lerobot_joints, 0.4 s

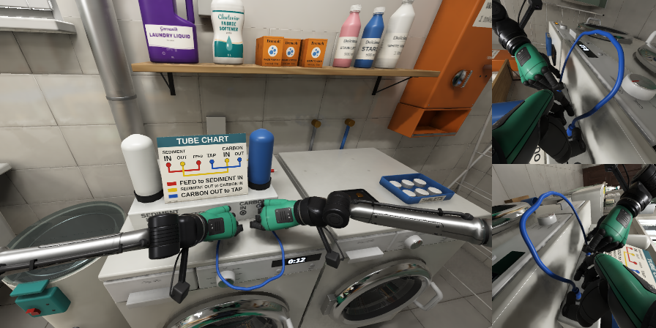R joints 89 72 -99 118 77 -19 -57, 528 -171 30, 70 0 -71, 0 100 0, 12, tips 19 28 106, 18 65 107, 7 43 69, -10 42 60, -22 40 54. L joints 89 37 -100 112 32 -35 -2, 526 -38 29, 71 -1 -71, 0 100 -1, 12, tips 18 -28 106, 19 -66 108, 6 -43 69, -10 -41 60, -22 -40 54. Torso joints 227. Base. Camera 155 -19 452, 84 -19 -50, -21 -98 3
{"right_j1.pos": 88.6, "right_j2.pos": 71.7, "right_j3.pos": -99.4, "right_j4.pos": 117.5, "right_j5.pos": 77.4, "right_j6.pos": -19.4, "right_j7.pos": -57.4, "right_grip.pos": 12, "right_thumb_x.pos": 18.5, "right_thumb_y.pos": 27.7, "right_thumb_z.pos": 106.3, "right_index_x.pos": 18.1, "right_index_y.pos": 65.1, "right_index_z.pos": 107.4, "right_middle_x.pos": 6.5, "right_middle_y.pos": 43.3, "right_middle_z.pos": 68.9, "right_ring_x.pos": -10.3, "right_ring_y.pos": 41.5, "right_ring_z.pos": 59.7, "right_little_x.pos": -22.0, "right_little_y.pos": 40.1, "right_little_z.pos": 53.8, "left_j1.pos": 89.0, "left_j2.pos": 36.7, "left_j3.pos": -100.0, "left_j4.pos": 111.6, "left_j5.pos": 32.2, "left_j6.pos": -35.3, "left_j7.pos": -1.6, "left_grip.pos": 12, "left_thumb_x.pos": 18.5, "left_thumb_y.pos": -27.7, "left_thumb_z.pos": 106.1, "left_index_x.pos": 18.7, "left_index_y.pos": -66.0, "left_index_z.pos": 107.9, "left_middle_x.pos": 6.4, "left_middle_y.pos": -43.3, "left_middle_z.pos": 68.8, "left_ring_x.pos": -9.8, "left_ring_y.pos": -40.9, "left_ring_z.pos": 59.6, "left_little_x.pos": -21.9, "left_little_y.pos": -39.9, "left_little_z.pos": 53.8, "t1.pos": 227.2, "forward.pos": 0.0, "left.pos": 0.0, "turn_left.pos": 0.0}

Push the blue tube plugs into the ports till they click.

{"right_j1.pos": 88.5, "right_j2.pos": 71.7, "right_j3.pos": -99.4, "right_j4.pos": 117.7, "right_j5.pos": 76.9, "right_j6.pos": -19.4, "right_j7.pos": -57.0, "right_grip.pos": 5, "right_thumb_x.pos": 18.0, "right_thumb_y.pos": 33.1, "right_thumb_z.pos": 106.5, "right_index_x.pos": 18.5, "right_index_y.pos": 60.3, "right_index_z.pos": 107.4, "right_middle_x.pos": 6.5, "right_middle_y.pos": 43.3, "right_middle_z.pos": 73.9, "right_ring_x.pos": -10.3, "right_ring_y.pos": 39.9, "right_ring_z.pos": 66.0, "right_little_x.pos": -21.5, "right_little_y.pos": 39.1, "right_little_z.pos": 59.3, "left_j1.pos": 89.1, "left_j2.pos": 36.7, "left_j3.pos": -100.0, "left_j4.pos": 111.7, "left_j5.pos": 32.2, "left_j6.pos": -35.4, "left_j7.pos": -1.6, "left_grip.pos": 5, "left_thumb_x.pos": 17.9, "left_thumb_y.pos": -33.3, "left_thumb_z.pos": 106.2, "left_index_x.pos": 18.1, "left_index_y.pos": -60.5, "left_index_z.pos": 108.0, "left_middle_x.pos": 6.4, "left_middle_y.pos": -43.3, "left_middle_z.pos": 73.8, "left_ring_x.pos": -9.8, "left_ring_y.pos": -40.1, "left_ring_z.pos": 66.1, "left_little_x.pos": -21.4, "left_little_y.pos": -38.9, "left_little_z.pos": 59.3, "t1.pos": 227.2, "forward.pos": -0.1, "left.pos": 0.0, "turn_left.pos": 0.0}
